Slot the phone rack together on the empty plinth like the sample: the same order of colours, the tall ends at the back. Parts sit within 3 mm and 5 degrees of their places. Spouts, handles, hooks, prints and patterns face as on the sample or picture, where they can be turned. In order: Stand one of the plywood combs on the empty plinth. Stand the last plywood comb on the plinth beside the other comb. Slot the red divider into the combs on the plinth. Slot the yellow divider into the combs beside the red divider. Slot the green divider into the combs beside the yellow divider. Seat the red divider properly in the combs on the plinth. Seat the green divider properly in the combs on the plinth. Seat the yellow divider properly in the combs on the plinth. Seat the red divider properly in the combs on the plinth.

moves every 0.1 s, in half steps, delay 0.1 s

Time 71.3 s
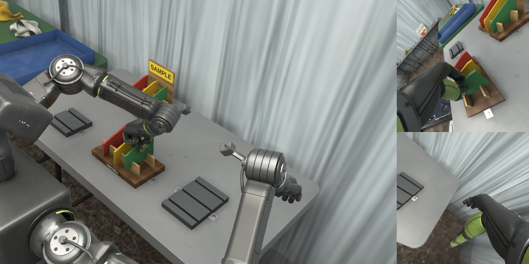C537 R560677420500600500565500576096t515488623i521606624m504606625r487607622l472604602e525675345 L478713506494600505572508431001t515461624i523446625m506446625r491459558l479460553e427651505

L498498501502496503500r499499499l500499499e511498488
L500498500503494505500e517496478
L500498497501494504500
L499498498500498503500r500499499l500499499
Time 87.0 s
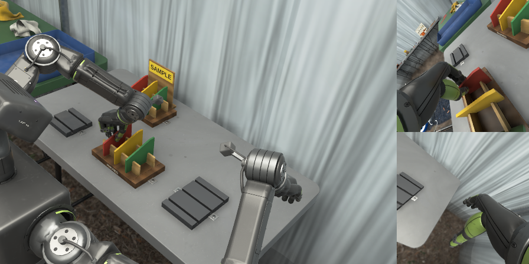C537 R560677420500600500566500576096t515488623i521606624m504606625r487607622l472604602e525675345 L457718524491600501573507432000t516461624i524446626m505446625r490457556l478458550e409643515

L501512504497500502500
Lm497511495
hold
hold
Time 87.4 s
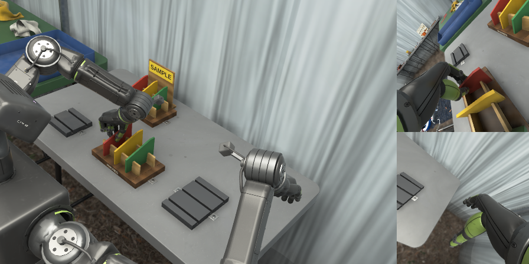C537 R560676420501600500565499576096t515488623i521606624m504606625r487607622l472604602e525675345 L456718524490599500573507432000t516462624i529447625m506447625r490457556l478458550e409644515

hold
L497504502500502497500t504471486i491517492m500512493
L494500502
L491498501499502496500
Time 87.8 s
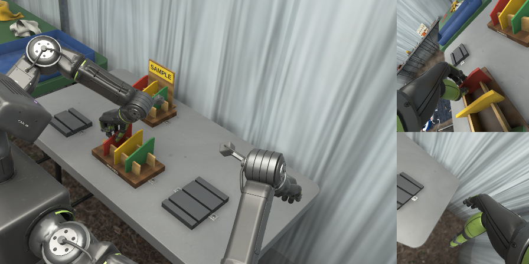C537 R560677420500600500566500576096t515488623i521606624m504606625r487607622l472604602e525675345 L457718524491600500573507432000t514461624i523446626m504446625r490457556l478458550e409643516

L491498501501500494500i498517492
L491500501
hold
L494500502500500500500
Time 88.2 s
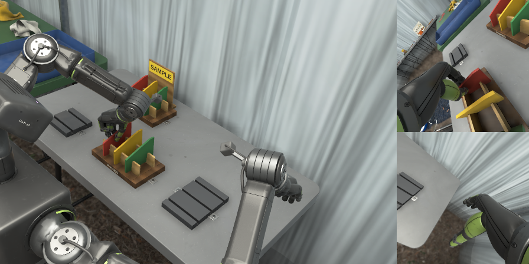C537 R560677420500600500566500576096t515488623i521606624m504606625r487607622l472604602e525675345 L456718525494600501573505431000t514462624i521447625m503447625r490457556l478458550e407643516

hold
hold
L497500500
L499502498501500502500
L499504498
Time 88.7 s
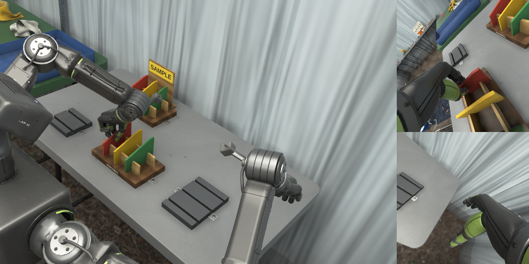C537 R560677420500600500565500576096t515488623i521606624m504606625r487607622l472604602e525675345 L456718525494600501572505431000t514461624i521447625m503447625r490457556l478458550e407643516

L499506498
L497510500
L497512500t504472487i499516493
hold
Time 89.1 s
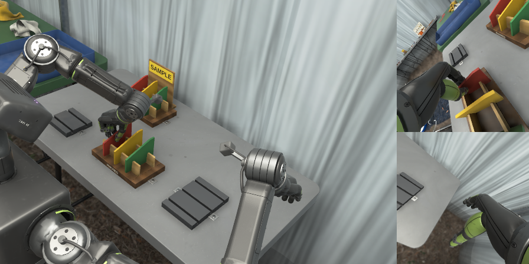C537 R560676420500600500565500576096t515488623i521606624m504606625r487607622l472604602e525675345 L457718525494600502572506431000t514461624i520446626m503446624r490457556l478458550e408643516

hold
L496506498t503478491i500514494m502510495
L496502498t501492498i500504499m501503499
Lt500501500i499499500m499499500
L497502500t500503500i499497500m499497500
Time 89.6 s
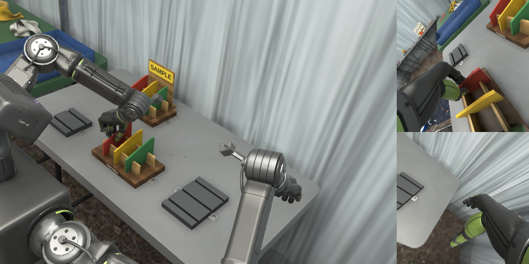C537 R560677420500600500566500576096t515488623i521606624m504606625r487607622l472604602e525675345 L457718524494600501572505431002t514462624i520445626m504445625r490457556l478458550e408643516

Lt500505500i499495500m499495500
L497498500t500509500i501489500m500489500r500502504l500502504
L497488500t501508500i502491500m502492501r500501504l501503504
L497474500t501504500i503495499r500502507l500501504
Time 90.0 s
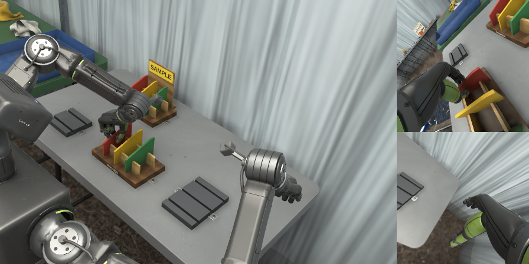C537 R560677420500600500566500576096t515488623i521606624m504606625r487607622l472604602e525675345 L457718524493600501572506431020t514471624i521435626m504435625r490459559l478460554e408643516

L497450500l500500502
L502434496m501500500r500501505l500500502
L522430482i501500500r500500502e514470468
L543440467503500500500r500500502l501500502
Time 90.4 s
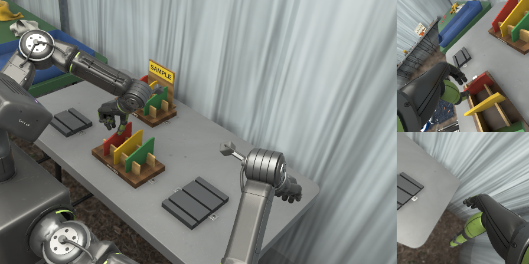C537 R560676420501600500565500576096t515488623i521606624m504606625r487607622l472604602e525675345 L460704522494600501572506431022t515472624i523435625m506435626r490460565l478460556e407638512

L566464451504500499500
L576492441l500500502
L570512446503500498500
L556520458e560538475
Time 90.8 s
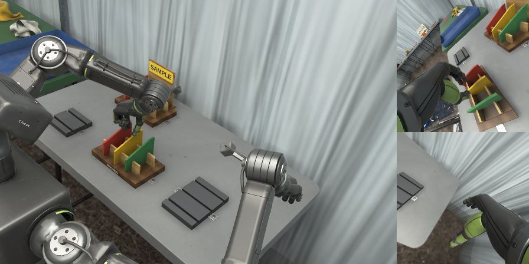C537 R560677420500600500566500576096t515488623i521606624m504606625r487607622l472604602e525675345 L474702511494600504572507431022t515472624i524435625m506435626r490460566l478460558e421639503

L533522474502500499500l501500501e539540492
L514520488e521530502
L502512496
Ll500501500
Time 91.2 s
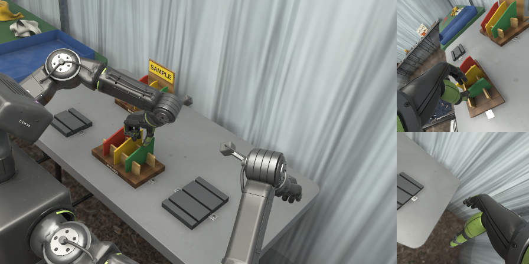C537 R560676420501600500565500576096t515488623i521606624m504606625r487607622l472604602e525675345 L479706508494600504572507432022t515472624i524435625m506435626r490460566l479460559e427646502

hold
hold
L497506500
L497518500e504520509
L496534501e505536518
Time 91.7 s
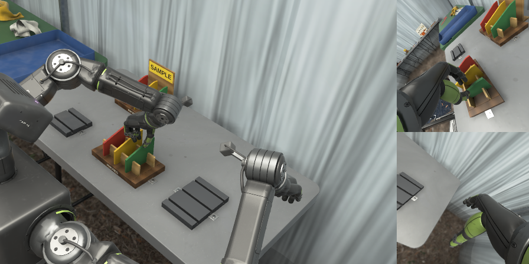C537 R560677420500600500566500576096t515488623i521606624m504606625r487607622l472604602e525675345 L479708507494600504572507431022t515472624i524435625m506435626r490460566l479461559e427647503

L496542501t500496500i500504500m500504499e507542520
L497536500e508536514
L497526500t500499500i500499500m500501500e507528510
L497512500t501495499i500501500m500503500r500500499
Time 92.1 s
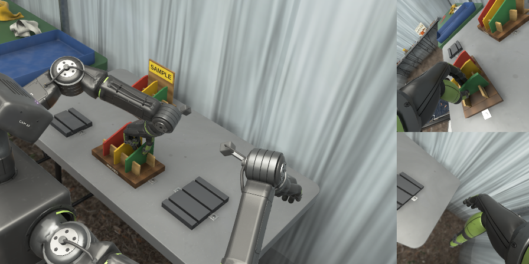C537 R560677420500600500565500576096t515488623i521606624m504606625r487607622l472604602e525675345 L479716507494600504572507431016t515468624i524438625m506438625r490460566l479461559e428655507

Lt500501500i500499500m500499500r499500500
Lt500496499i500502500m500501499r500500499
Lt500498500i500504500m500504500r500500501
Lm500504500
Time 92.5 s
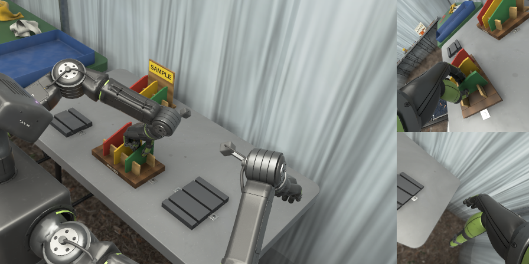C537 R560677420500600500565500576096t515488623i521606624m504606625r487607622l472604602e525675345 L479717507494600504572507431011t515465624i524439625m506440625r490460566l479461559e428656507

Lt500498501i500504500m500504501
Lt500498500i500504500m500504500
Lt500497500i500504500m500504500
Lt500496500i500505500m500505500
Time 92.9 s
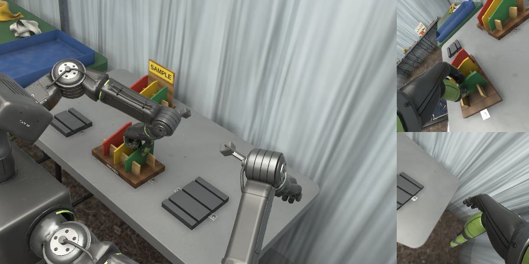C537 R560677420500600500566500576096t515488623i521606624m504606625r487607622l472604602e525675345 L479717507494600504572507431005t515464624i524444625m506445625r490460566l479461559e428656507

Lt500501500i500505500m501500500
Lt500496498i499502499m500502498r500500499
Lt501484494i498506497m499507496r500500497l500499498
Lt503473489i497511495m499512494l501500497
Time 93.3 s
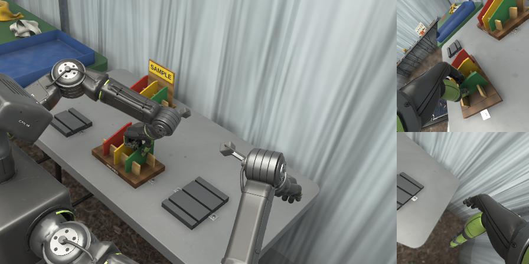C537 R560677420500600500565500576096t515488623i521606624m504606625r487607622l472604602e525675345 L479717508494600504572507431001t515462624i523446625m506446625r490460565l478461558e428656507

Lt504471487i497513494m499513493r500500497l501499497
Lm499513493r500500497l501499498
L496498501m499514493r500500497l501500498
L495498503499500498500r500500497l500500498
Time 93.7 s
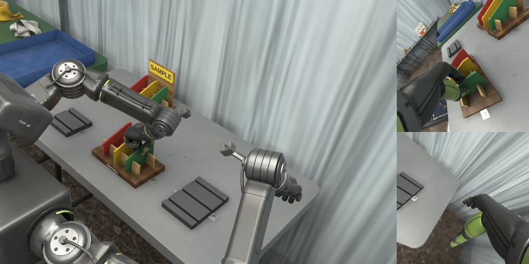C537 R560677420500600500566500576096t515488623i521606624m504606625r487607622l472604602e525675345 L479717507494600504572507431000t515461624i523446625m507446625r490460562l479460555e428656507

L495500503i498513494r500500497l500500498
L497502502
L498504501r500499497l500499498
L500506500
L499510498501500502500
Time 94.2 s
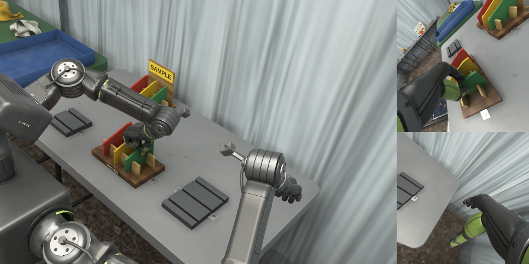C537 R560676420501600500566500576096t515488623i521606624m504606625r487607622l472604602e525675345 L479717508495600504572506431000t516461624i523446625m509447625r490459557l479459552e428656508

L497512500
L497512500500500500500m496514492r500499499l500499499
Le502512503
L497512500
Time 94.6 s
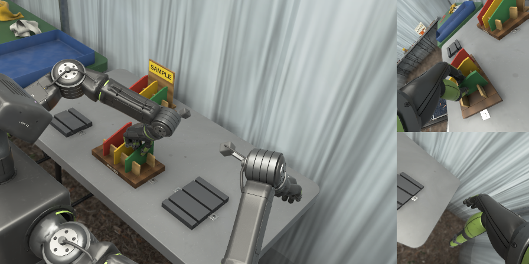C537 R560676420501600500565500576096t515488623i521606624m504606625r487607622l472604602e525675345 L479717507495600505573507432000t516461624i523446625m508446625r490459557l478459551e428656508

Lr499498499
hold
L500508500498500501500
L501502502497500502500
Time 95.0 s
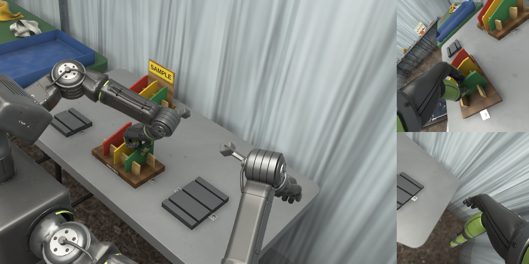C537 R560677420501600500566500576096t515488623i521606624m504606625r487607622l472604602e525675345 L479717508495600505573507432000t515461624i523446625m507446625r490457556l478458551e428657508

L502498503495500503500e508496490
L503496505495500503500e511494488
L503496505497500502500e508496490
L501498502498500501500
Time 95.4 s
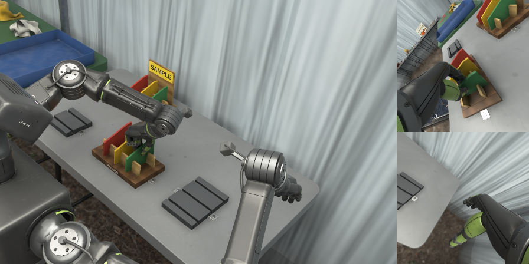C537 R560676420501600500565500576096t515488623i521606624m504606625r487607622l472604602e525675345 L479717508492600501572507431000t515461624i523446625m507446625r490457556l478458551e429656506

hold
hold
L495498496504500495500
L490498492509500491500e491498509
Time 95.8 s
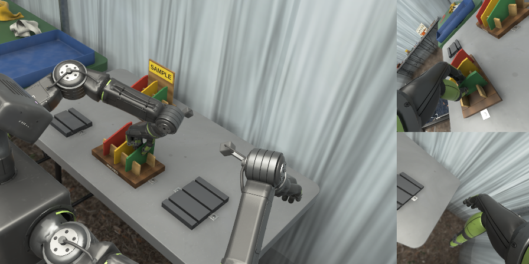C537 R560677420500600500565500576096t515488623i521606624m504606625r487607622l472604602e525675345 L479717508493600502572507431000t515461624i523446625m507446625r490457556l478458551e428655506

L488496489510500490500
L486494488510500490500
L488494489509500491500
L491496491507500495500e497482492
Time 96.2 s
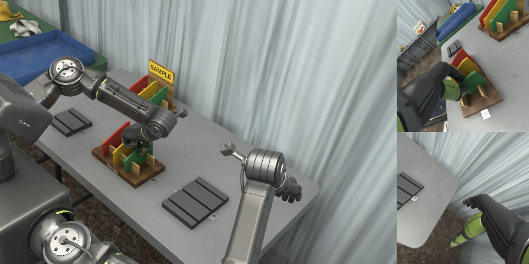C537 R560677420500600500565500576096t515488623i521606624m504606625r487607622l472604602e525675345 L477716506500600510573507432000t516461624i523446625m507446625r490457556l478458551e426654508

L494498495503500498500
L495498496
hold
Lt504473487i498512495
hold
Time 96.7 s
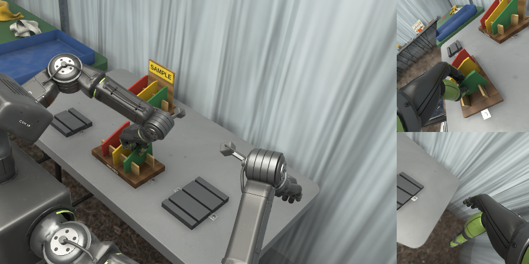C537 R560677420500600500566500576096t515488623i521606624m504606625r487607622l472604602e525675345 L477716506501599511573507432000t516461624i524446625m507446625r490457556l478458551e426652507

L500500503495500503500
L503502508490500507500e510520503
L507502510490500510500
L507502510490500510500
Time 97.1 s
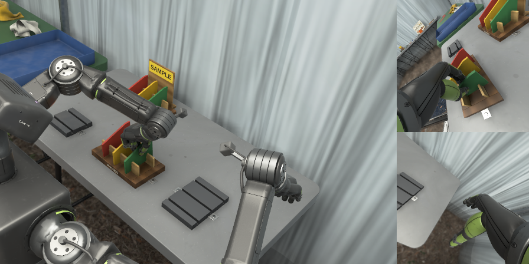C537 R560676420501600500566500576096t515488623i521606624m504606625r487607622l472604602e525675345 L478716507496600506573507432000t516461624i525446625m507446625r490457556l478458551e427654507

L502502506493500507500
L500500503
L498500501
hold
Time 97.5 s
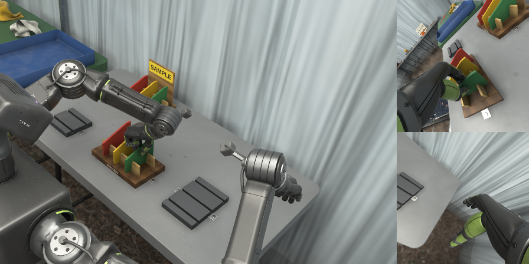C537 R560677420500600500566500576096t515488623i521606624m504606625r487607622l472604602e525675345 L479717507493600503572507431000t516461624i525446625m507446625r490457556l478458551e428656507

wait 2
L497502500
L496506498
L496510498
L497510500500500497500
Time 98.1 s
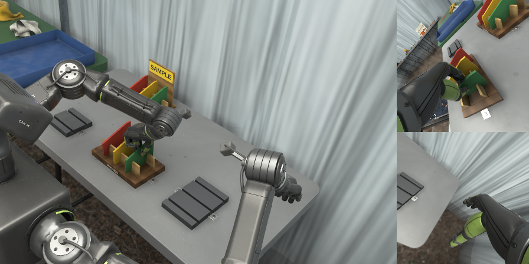C537 R560677420500600500566500576096t515488623i521606624m504606625r487607622l472604602e525675345 L479718507493600503572507431000t516461624i525446625m507446625r490457556l478458551e428656507

hold
L497508500500500500500
hold
hold
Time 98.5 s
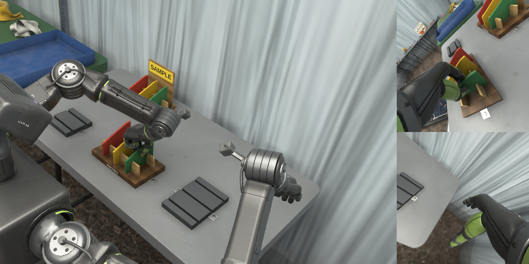C537 R560676420501600500565500576096t515488623i521606624m504606625r487607622l472604602e525675345 L478718507494600504573507432000t516461624i525446625m507446625r490457556l478458551e428656507

L497504500t502486495i498506498m498507497
L497502500t500501500i500501500m500501500
L497502500t500502500i500498500m501498500
Lt500504500i500496500m501496500
L499500498t500509500i501490500m500489499r500501502l500501501
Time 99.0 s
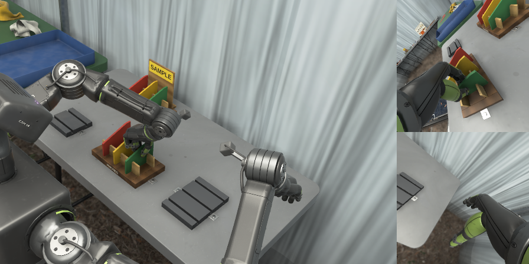C537 R560677420500600500566500576096t515488623i521606624m504606625r487607622l472604602e525675345 L479718507494600503573507432008t516465624i525442625m508443625r490457556l478458551e428656507

L499494498t499509500i500491500m499490500r501503503l501503503
L497486500t499505500i499494500m499494500r500502506l500501504
L496474501r500501504l500501503e499480491
L496452501l500499504e496462483
